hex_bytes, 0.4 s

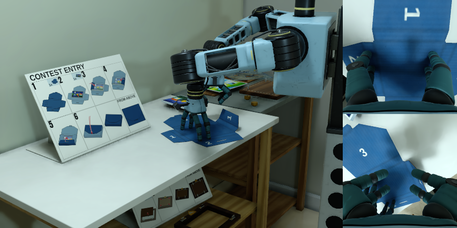R 159 535 1753, -1 100 0, 100 1 0, 39, tips 19 -28 112, 19 28 112, -19 28 112, -19 -28 112. L 82 601 1618, 0 100 0, -46 0 89, 112, tips 19 66 131, 19 -66 131, -19 -66 131, -19 66 131. Base. Camera 1394, 0 31 95, 100 1 0

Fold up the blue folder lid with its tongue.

92E67F84C7D37F8B7FA5E80080080080080080080080080080080080080080080080080080017C80080080080080080080080E806800800800800800800
